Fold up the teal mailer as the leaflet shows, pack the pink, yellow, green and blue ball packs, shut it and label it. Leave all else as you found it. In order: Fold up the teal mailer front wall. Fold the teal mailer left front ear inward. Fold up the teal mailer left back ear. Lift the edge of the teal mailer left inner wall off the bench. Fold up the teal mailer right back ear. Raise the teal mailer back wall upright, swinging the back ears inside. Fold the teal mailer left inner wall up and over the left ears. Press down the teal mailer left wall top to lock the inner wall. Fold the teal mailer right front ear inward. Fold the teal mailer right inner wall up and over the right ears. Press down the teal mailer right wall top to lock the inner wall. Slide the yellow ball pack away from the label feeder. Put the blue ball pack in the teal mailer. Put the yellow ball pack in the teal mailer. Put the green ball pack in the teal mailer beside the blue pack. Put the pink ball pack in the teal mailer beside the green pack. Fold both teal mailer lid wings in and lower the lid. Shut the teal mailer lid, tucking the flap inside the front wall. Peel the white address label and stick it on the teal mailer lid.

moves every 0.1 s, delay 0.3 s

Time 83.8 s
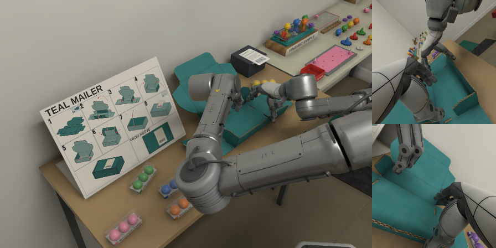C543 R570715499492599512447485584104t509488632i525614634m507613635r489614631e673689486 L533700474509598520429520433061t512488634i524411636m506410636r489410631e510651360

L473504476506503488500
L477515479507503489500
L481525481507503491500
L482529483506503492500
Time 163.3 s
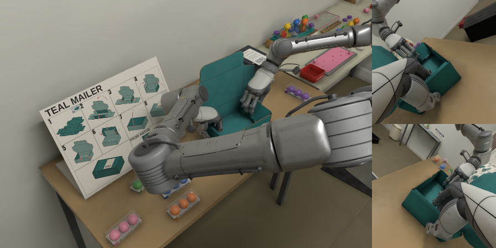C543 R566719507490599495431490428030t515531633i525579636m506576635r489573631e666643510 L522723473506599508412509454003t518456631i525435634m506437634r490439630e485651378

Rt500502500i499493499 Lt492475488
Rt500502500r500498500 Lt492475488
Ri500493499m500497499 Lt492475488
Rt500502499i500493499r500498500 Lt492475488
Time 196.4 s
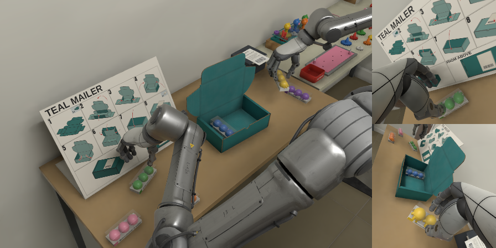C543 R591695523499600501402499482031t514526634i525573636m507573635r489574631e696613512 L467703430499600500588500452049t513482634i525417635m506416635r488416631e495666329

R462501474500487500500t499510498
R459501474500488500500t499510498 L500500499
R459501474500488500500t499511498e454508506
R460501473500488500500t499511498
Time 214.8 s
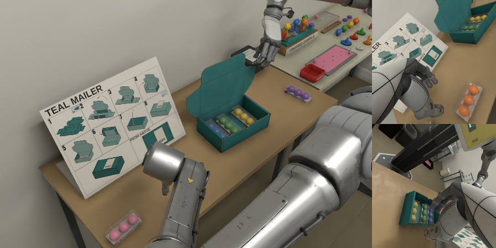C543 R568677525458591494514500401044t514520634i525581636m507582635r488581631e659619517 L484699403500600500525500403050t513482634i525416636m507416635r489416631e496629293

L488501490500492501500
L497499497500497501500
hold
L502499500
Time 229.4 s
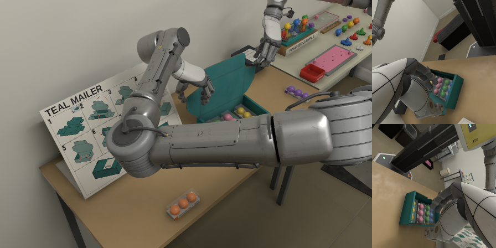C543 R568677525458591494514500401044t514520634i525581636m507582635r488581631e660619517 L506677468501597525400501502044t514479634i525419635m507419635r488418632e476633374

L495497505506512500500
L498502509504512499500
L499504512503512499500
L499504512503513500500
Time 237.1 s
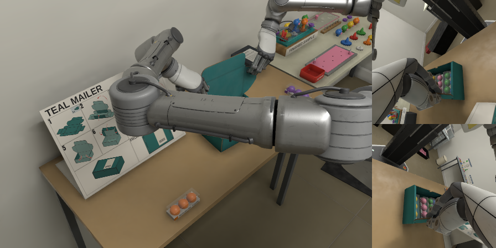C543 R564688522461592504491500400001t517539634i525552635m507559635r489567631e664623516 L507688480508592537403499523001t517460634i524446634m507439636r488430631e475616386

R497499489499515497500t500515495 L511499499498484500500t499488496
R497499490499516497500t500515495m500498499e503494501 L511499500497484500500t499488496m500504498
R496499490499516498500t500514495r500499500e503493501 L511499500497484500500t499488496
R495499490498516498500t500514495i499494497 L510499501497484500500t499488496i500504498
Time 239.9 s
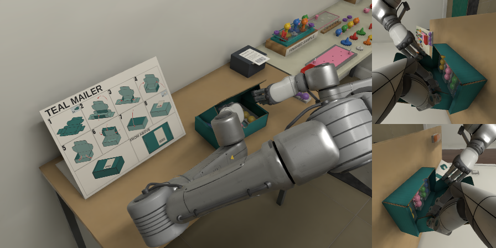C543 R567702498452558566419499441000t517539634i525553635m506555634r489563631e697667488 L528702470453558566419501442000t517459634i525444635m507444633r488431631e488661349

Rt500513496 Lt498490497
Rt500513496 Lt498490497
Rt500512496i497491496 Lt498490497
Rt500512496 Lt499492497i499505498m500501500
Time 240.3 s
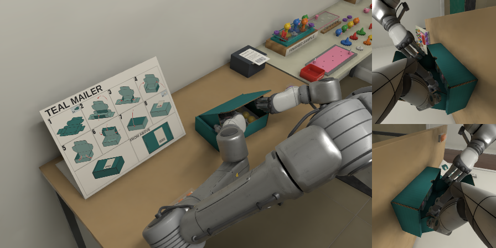C543 R569706497449550570419500441000t517540634i525554635m506556634r489563631e700674479 L529706468449550570419499442000t517459634i524444635m507444633r488431631e494668344

Rt500512496 Lt499497499i500502499
Rt499512496 Lt500501500i500499500m500499500
Rt499512496 Lr500499500
Rt499512496 Li500499500m500498500r500498500
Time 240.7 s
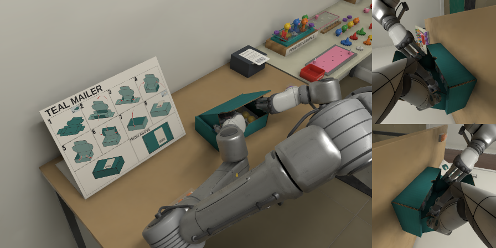C543 R569706497449550570419500441000t517540634i524554635m506556633r489563631e700674479 L529706468449550570419499441000t517459634i524444635m507444633r488431631e494668344

Rt499512496 Lt500501500i500498500m500498500r500498500
Rt499512496 Lt500502500i500497500m500497500r500496500
Rt499512496 Lt499507500i500491501m500492501r500493500
Rt499512496 Lt499507500i501491501m500492502r500495500
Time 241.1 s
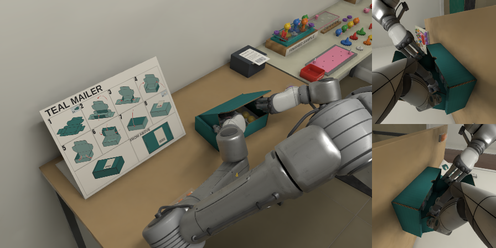C543 R569706497449550570419500441000t517540634i524554635m506556633r489563631e700674479 L529706468449550570419499442003t517461634i524443635m507442633r488430631e494668344

Rt499512496 Lt499506499m500493501
Rt499512496 Lt500501500r500501500
Rt499512496 Lt500498500i500499500m500498500r500502500
Rt499512496 Li500499500m500499501r500503501
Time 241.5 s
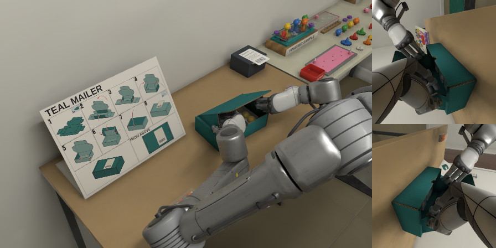C543 R569706497449550570419500441000t517540634i524554635m506556633r489563631e700674479 L529706468449550570419499442019t515469634i524433635m507434635r488423631e494668344

Rt499512496
Rt498512496 Lr500503500
Rt498512496 Lr500503500
Rt498512496 Lr500503500
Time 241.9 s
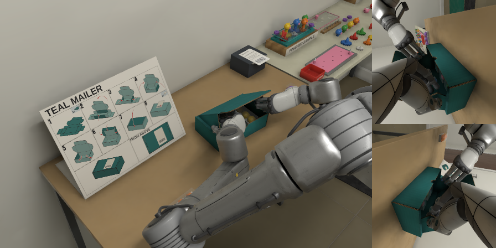C543 R569706497449550570419500441000t517540634i524554635m506556633r489563631e700674479 L529706468449550570419499442020t516468634i525432636m507431635r488426631e494668344

Rt498512496 Lr500503500
Rt498512496i498490496 L502498497
Rt498512496 L510490486
Rt498511496 L515483475t500502500i500498500m500498500r500498500
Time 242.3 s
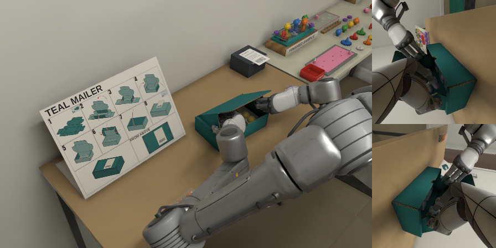C543 R569706497449550570419500441000t517540634i524554635m506556633r489563631e700674479 L529706468449550570419499442020t516468634i525431636m507431636r488429632e494668344

Rt498512496 L502485474496498496500t499505500i500495500m500495500r500495500
Rt498511496 L485490479492495492500t499504500
Rt498511496 L475494483490494491500
Rt498511496 L472495484489494490500
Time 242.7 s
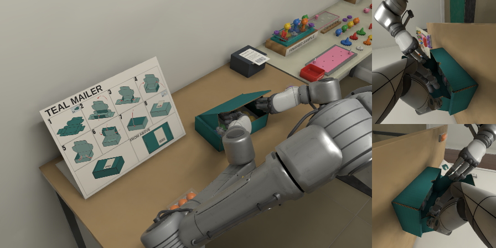C543 R569706497449550570419500441000t517540634i524554635m506556633r489563631e700674479 L533702461449551569419499441023t515469634i525430636m507430636r488430631e494667340

Rt498511497 L473494484490494490500t499504500i500496500m500496500r500496500
Rt497511497 L475492487491494490500t499507500i500493500m500493500r500493500
Rt497512497 L483486497494494488500t498510500i500490500m500491500r500490500
Rt497512496 L491480508498493487500t498510500i500490500m500490500r500490500
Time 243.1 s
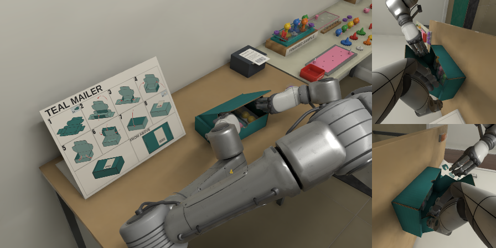C543 R568706497449550570419500441000t517540634i524554635m506556633r489563631e700674479 L522700453453568556424501434030t515472634i525426636m507426636r488426631e485653335

Rt497512496 L494478512499492487500t498511500i500490500m500489500r500489500
Rt497512496 L494477512500492486500t498511500i500490500m500489500r500489500
Rt497511496 L494477512500492486500t498511500i500489500m500489500r500489500
Rt497511496 L493478512500492487500t498510500i500489500m500490500r500490500
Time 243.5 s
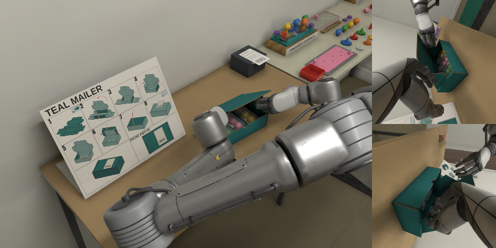C543 R568706497449550570419500441000t517540634i524554635m506556633r489563631e700674479 L515694453462580546432510427053t513484634i525414636m507414636r488414631e480642335

Rt497511496 L493478512500492487500t498510500i500489500m500490500r500490500
Rt497511496 L493479511500492487500t498510500i500490500m500490500r500490500
Rt497511496 L495481512500491488500t498510499i500493500m499489500r500490500
Rt497511497m500500501 L498485512499490489500t499510497i500490497m499489498r500489498
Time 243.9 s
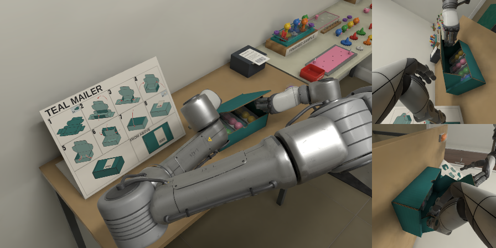C543 R568706497449550570419500441000t517540634i524554635m506556633r489563631e700674479 L512685458474587542445522419081t511498634i525400636m507400636r488400632e477637337

Rt497511497 L504490514498488492500t499510495i500490495m500489496r500489496e500509518
Rt496511497m500499500 L509495515497486494500t499509496i500491496
Rt496512496 L511496515496486495500t499505498
Rt496511496 L511497514496486496500t500502499
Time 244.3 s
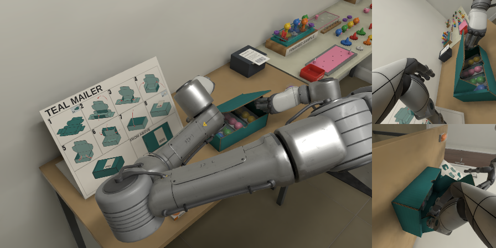C543 R568706497449550570419500441000t517540634i524554635m506556634r489563631e700674479 L511678463484591537463529412104t509511633i525387634m506386635r488386631e476635341

Rt496511496 L511498513496486496500
Rt496511496 L510498512496485496500
Rt496511496 L510498512496485496500
Rt496511496 L510497512496486496500
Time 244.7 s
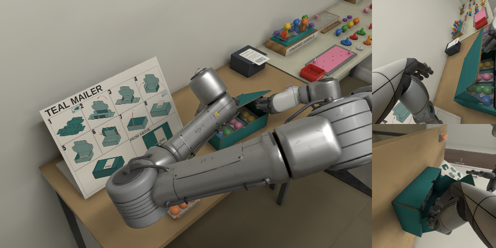C543 R568706497449550570419500441000t517540634i524554635m506556634r489563631e700674479 L515677470485595528485526405104t508517629i525380631m507381632r488380628e478642352

Rt496511496 L510498511496486496500
Rt496511496 L510499511496486496500
Rt496511496 L510499510496486496500
Rt496511496 L510498510496486496500
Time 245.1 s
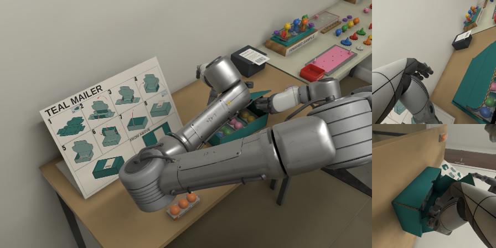C543 R568706497449550570419500441000t517540634i524554635m506556634r489563631e700674479 L519676475487597519508520402104t508517629i525380631m507381632r488380628e481649365

Rt496511496 L509499509496486495500
Rt496511497 L509499508496485495500
Rt496511497 L509499507496485496500
Rt496511496 L511499507496486496500
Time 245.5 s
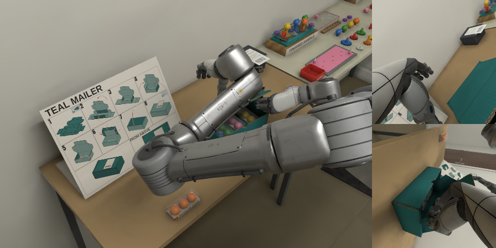C543 R568706497449550570419500441000t517540634i524554635m506556634r489563631e700674479 L524676480491599510531512406104t508517629i525380631m507381632r488380628e487654379

Rt496511496 L512500508496487496500e514502527
Rt496511496 L516502510497489497500
Rt496511496 L524505516498494498500
Rt496511496 L529507519
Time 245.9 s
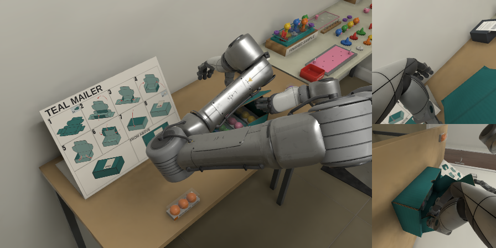C543 R569706497449550570419500441000t517540634i524554635m506556634r489563631e700674479 L528677483497600502552503415104t508517629i525380631m507381632r488380628e493657390

Rt496511496 L520504512
Rt496511497
Rt496511497
Rt496511496 L499499498501500500500
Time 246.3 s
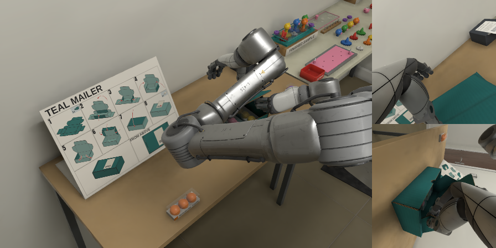C543 R569706497449550570419500441000t517540634i524554635m506556634r489563631e700674479 L538679490500600499559499419104t508517629i525380631m507381632r488380628e502659402

Rt496512496i498489495
Rt496512496
Rt496512496 L500500498
Rt496512496 L502503496
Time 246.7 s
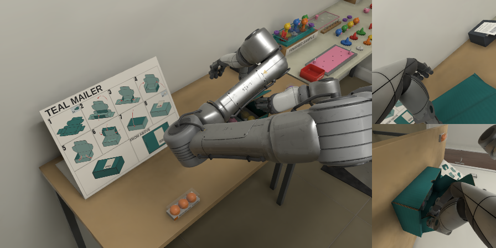C543 R569706497449550570419500441000t517540634i524554635m506556634r489563631e700674479 L539679490499600500559500419104t508517629i525380631m507381632r488380628e503659404

Rt497509497i499492497 L504506494
Rt499503499i500497499 L505507493
Rt500499500i499500500m500501500 L504507494
Ri499501500r500501500 L502504496
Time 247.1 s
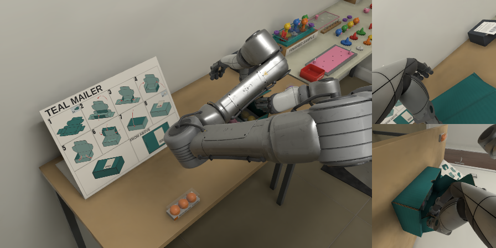C543 R569706497449550570419500441000t517540634i524554635m506556634r489563631e700674479 L539680489499600500559500419104t508517629i525380631m507381632r488380628e503660403

Rt500499500m500501500r500502500
Ri500501500m500502500r500502500
Rt500497500i500503499m500504500r500504500
Rt499494500i500509499m500508501r500507500
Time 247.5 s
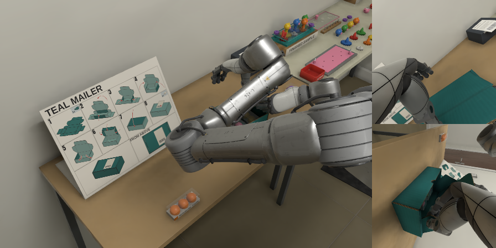C543 R569706497449550570419500441002t517538634i524556636m506557634r489564631e700674479 L541683488499600500559500419104t508517629i525380631m507381632r488380628e504662401

R501497497t499493500i501513500m500509501r500507500
R509490485t499496500i501510501r500504501
R519483477499500499500t500499500r500500501 Lt500499500
R523485489496502496500t500501500r500498500
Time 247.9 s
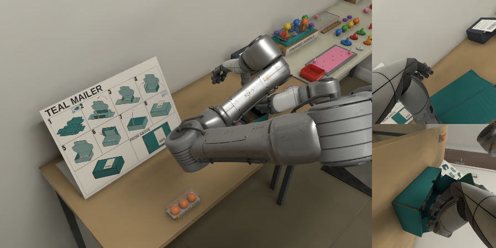C543 R569706497449550570419500441016t516533634i524564635m506565635r489571631e700674479 L541683488500600499559500419104t508517629i525380631m507381632r488380628e504662401

R524492507492504492500m501501500r500497500
R523496517489504490500
R523497520488504489500 Lt500501500
R523497521488505489500 L500500499
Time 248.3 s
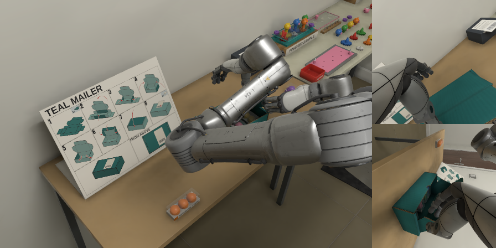C543 R577701492453555569418501443020t515532634i524569636m506568635r489571631e705671480 L541683487499600500559500419104t508516629i525380631m507381632r488380628e504662401

R520497520488504490500 L501500497
R506496521486500492500 L503506494
R491495525484497494500 L505513492e501505494
R483494526484496496500 L505516491
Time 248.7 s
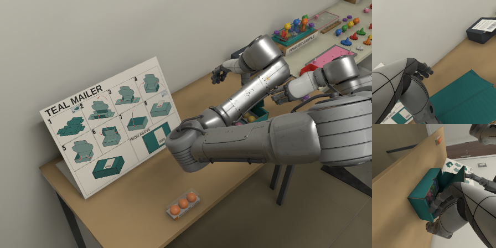C543 R588701501467573560415504448020t516532634i524569636m507569635r489570632e710654491 L541683488499600499559500419104t508517629i525380631m507381632r488380628e504662401

R482493525484495497500 L505515490
R485494522485496497500 L505514491
R488494520487497497500 L504512493
R489495519488498497500e465460517 L503511494
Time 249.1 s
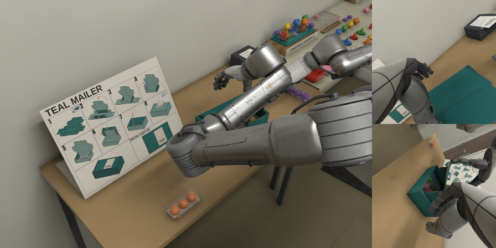C543 R584700511471587540417499444020t516532634i524569636m507569635r489570632e704634504 L543688485499600499559500419104t508517629i525380631m507381632r488380628e504664399

R488496519488498497500e468482511 L503512494
R486496517487497497500 L503513494
R483496514486497498500 L503514494
R478499513484498500500 L503516495
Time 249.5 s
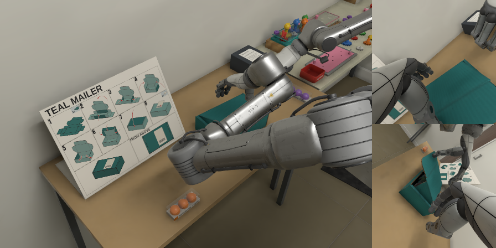C543 R579699521473594522420491441020t516532634i524569636m507569635r489570632e690613514 L545694482500600499559500419104t508517629i525380631m507381632r488380628e505667396

R472503511483500502500 L502517495e501504494
R468507507484501504500 L502518495
R467509505484502506500 L501514496
R467509505484503506500 L501506497
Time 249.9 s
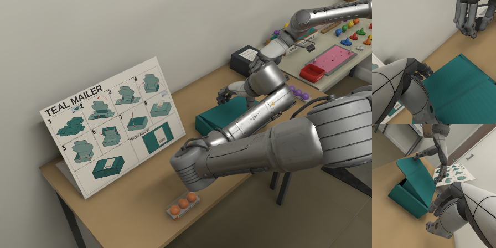C543 R570698527473596499422478441020t516532634i524569636m507569635r489570632e679620516 L546701480499600499559500419104t508517629i525380631m507381632r488380628e506670393

R467509505485504506500
R467509504486504505500
R468511493489502504500e448516485
R469514478495501502500e464511487
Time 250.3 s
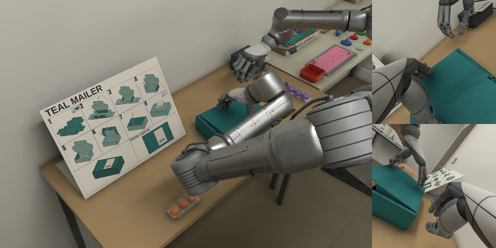C543 R555702529465590476423457452020t516532634i524569636m507569635r489570632e661635513 L547705479499600499559500419104t508517629i525380631m507381632r488380628e507672391

R470515470e477511489
R471514467e479511489
R478511474
R489505487
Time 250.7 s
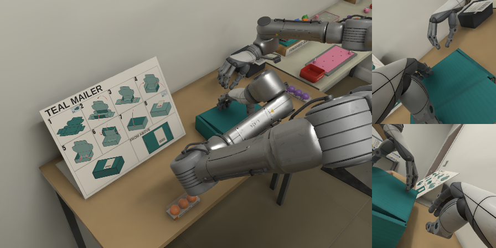C543 R540708524460585465425448460020t516532634i524569636m507569635r489570632e642643507 L546705480500600499559500419104t508517629i525380631m507381632r488380628e507672391

hold
hold
hold
Lt500499500
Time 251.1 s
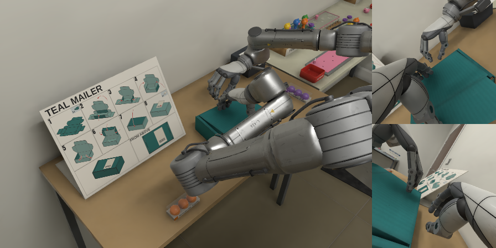C543 R532712516460585465424448460020t516532634i524569636m507569635r489570632e637647504 L546705479500600500559500419104t508517629i525380631m507381632r488380628e507672391

Lt500499499
R501498498
hold
Lt500501500
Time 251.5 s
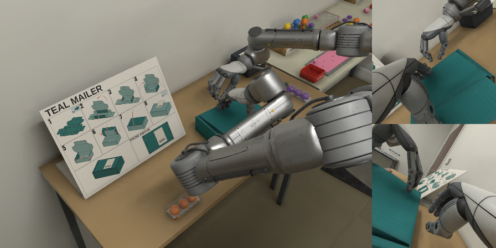C543 R533712516460585466424448460020t516532634i524569636m507569635r489570632e637647504 L546705479500600499559500419104t508516629i525380631m507381632r488380628e507672391

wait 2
R506508493
R511516487 Lt500500501
R510512488
R506503493
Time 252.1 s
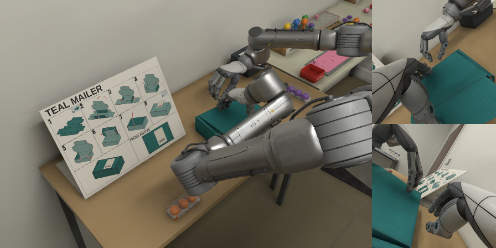C543 R533712515460585466424448460020t516532634i524569636m507569635r489570632e638648504 L546705479500600500559500419104t508517628i525380631m507381632r488380628e507672391

R503499496 L500501499
L500505499501500501500
L501513499504500504500
L501520498509500506500
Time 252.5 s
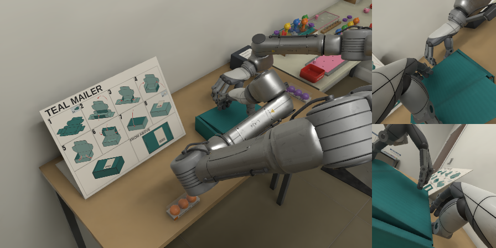C543 R536716512460585466424448460020t516532634i524569636m507569635r489570632e642650503 L547705479500600500559500419104t508517629i525380631m507381632r488380628e507672391

L500519499512500508500
L499514500513500509500e503507489
L505511493511500508500t500497501e503507489
L510508485507500505500e505509488
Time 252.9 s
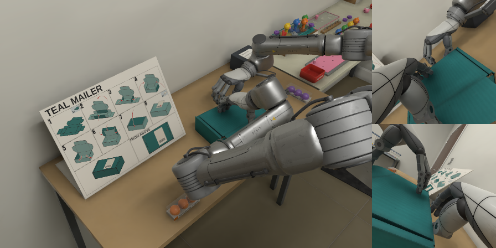C543 R536716511460585466424448460020t516532634i524569636m507569635r489570632e643650503 L546711480493599508558510419104t508519629i525380631m507380632r488380628e509676387

L511506484505500503500t500496501m499501500e505509489
L509504487504500502500
L504502494503500502500m500502500
L499501500503500502500t500501500m500502500
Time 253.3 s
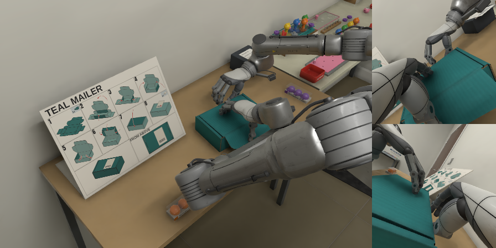C543 R536717511460585466424448460020t516532634i524569636m507569635r489570632e642650503 L548714478484597520557525422104t508518629i525380631m507379631r488380628e510678383

L495498506503500502500i500501500m500502500
L492494510502500502500
L491490512
Ri501500500 L491487512500500499500m500499500
